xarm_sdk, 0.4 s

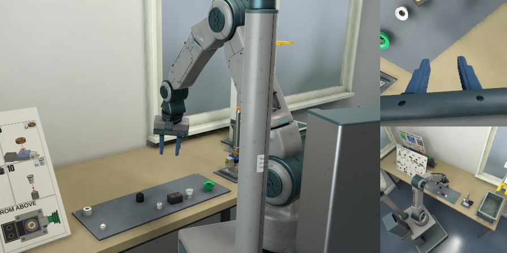R 534 140 151, 25 1 -97, 29 95 9, 41. Base. Camera -665 463 610, 91 -30 -29, -31 -95 1
arm.set_servo_cartesian([533.6, 140.3, 151.0, 174.9, 13.4, 161.9])
arm.set_gripper_position(313)
base.move(0.0, 0.0, 0.0)

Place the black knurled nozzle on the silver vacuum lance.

arm.set_servo_cartesian([516.5, 213.2, 104.9, 181.7, 5.3, 203.7])
